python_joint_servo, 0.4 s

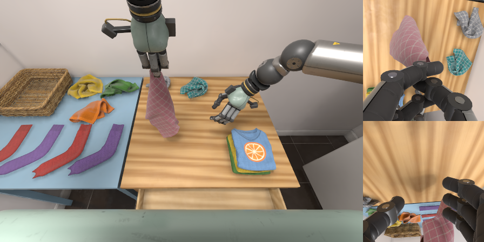R joints 106 54 -114 110 -48 23 -28, 510 -145 968, -1 55 -84, -100 0 1, 50, tips 0 -35 145, 23 33 147, 0 33 146, -23 33 146. L joints 146 19 -113 110 -69 33 -1, 493 66 1194, 25 1 -97, 97 1 25, 0, tips 0 -6 141, 23 14 139, 0 -17 152, -23 14 139. Torso joints 729. Base. Head 0 54. Camera 128 -1 1445, 58 0 -82, 0 -100 0
right.servo_j([1.851, 0.941, -1.990, 1.919, -0.832, 0.403, -0.489])
right.gripper.move(0.050)
right.move_thumb(0.000, -0.035, 0.145)
right.move_index(0.023, 0.033, 0.147)
right.move_middle(0.000, 0.033, 0.146)
right.move_ring(-0.023, 0.033, 0.146)
left.servo_j([2.542, 0.340, -1.973, 1.917, -1.212, 0.580, -0.016])
left.gripper.move(0.000)
left.move_thumb(0.000, -0.006, 0.141)
left.move_index(0.023, 0.014, 0.139)
left.move_middle(0.000, -0.017, 0.152)
left.move_ring(-0.023, 0.014, 0.139)
torso.move(0.729)
base.move(0.000, 0.000, 0.000)
head.move(0.001, 0.950)

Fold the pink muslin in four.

right.servo_j([1.747, 0.997, -2.003, 1.870, -0.631, 0.494, -0.547])
right.gripper.move(0.051)
left.servo_j([2.541, 0.340, -1.973, 1.918, -1.211, 0.578, -0.015])
left.move_thumb(0.000, -0.022, 0.128)
left.move_middle(0.000, 0.016, 0.137)
head.move(0.003, 0.950)
